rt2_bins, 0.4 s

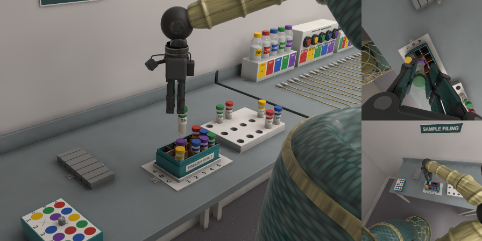R 672 -15 215, 0 0 -100, 85 -53 0, 27. Base. Camera -213 491 669, 77 -46 -44, -50 -87 3

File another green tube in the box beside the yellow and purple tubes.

0 126 150 120 128 128 128 206 128 128 128
